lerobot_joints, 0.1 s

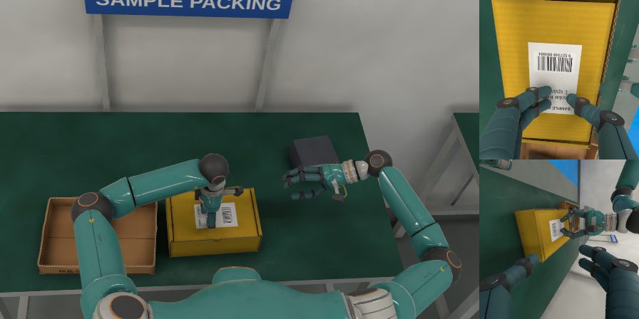R joints 42 61 -22 91 123 -74 -69, 476 -197 972, 2 88 -48, 1 48 88, 60, tips 0 -39 145, 12 38 146, -12 38 147. L joints 80 32 -63 95 -108 93 -103, 458 21 881, 6 -2 -100, -100 -3 -6, 22, tips 0 20 145, 12 -19 146, -12 -19 147. Torso joints 472. Base. Camera -393 185 2250, 60 -16 -79, -11 -99 11
{"right_j1.pos": 41.6, "right_j2.pos": 60.9, "right_j3.pos": -21.5, "right_j4.pos": 90.6, "right_j5.pos": 122.8, "right_j6.pos": -73.6, "right_j7.pos": -69.3, "right_grip.pos": 48, "right_thumb_x.pos": 0.0, "right_thumb_y.pos": -39.4, "right_thumb_z.pos": 145.3, "right_index_x.pos": 11.5, "right_index_y.pos": 37.9, "right_index_z.pos": 146.4, "right_middle_x.pos": -11.5, "right_middle_y.pos": 38.0, "right_middle_z.pos": 146.5, "left_j1.pos": 79.7, "left_j2.pos": 32.1, "left_j3.pos": -63.3, "left_j4.pos": 94.7, "left_j5.pos": -108.2, "left_j6.pos": 93.2, "left_j7.pos": -103.2, "left_grip.pos": 17, "left_thumb_x.pos": 0.0, "left_thumb_y.pos": 19.8, "left_thumb_z.pos": 145.0, "left_index_x.pos": 11.5, "left_index_y.pos": -19.3, "left_index_z.pos": 146.3, "left_middle_x.pos": -11.5, "left_middle_y.pos": -19.3, "left_middle_z.pos": 146.5, "t1.pos": 472.1, "forward.pos": 0.0, "left.pos": 0.0, "turn_left.pos": 0.0}

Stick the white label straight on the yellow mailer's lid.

{"right_j1.pos": 41.7, "right_j2.pos": 60.9, "right_j3.pos": -21.5, "right_j4.pos": 90.5, "right_j5.pos": 122.8, "right_j6.pos": -73.6, "right_j7.pos": -69.3, "right_grip.pos": 48, "right_thumb_x.pos": 0.0, "right_thumb_y.pos": -39.1, "right_thumb_z.pos": 145.3, "right_index_x.pos": 11.5, "right_index_y.pos": 38.3, "right_index_z.pos": 146.4, "right_middle_x.pos": -11.5, "right_middle_y.pos": 38.4, "right_middle_z.pos": 146.6, "left_j1.pos": 81.1, "left_j2.pos": 28.3, "left_j3.pos": -64.1, "left_j4.pos": 91.5, "left_j5.pos": -108.7, "left_j6.pos": 92.9, "left_j7.pos": -102.3, "left_grip.pos": 20, "left_thumb_x.pos": 0.0, "left_thumb_y.pos": 22.9, "left_thumb_z.pos": 146.1, "left_index_x.pos": 11.5, "left_index_y.pos": -19.6, "left_index_z.pos": 146.4, "left_middle_x.pos": -11.5, "left_middle_y.pos": -18.9, "left_middle_z.pos": 146.6, "t1.pos": 471.9, "forward.pos": 0.0, "left.pos": -0.3, "turn_left.pos": 0.0}
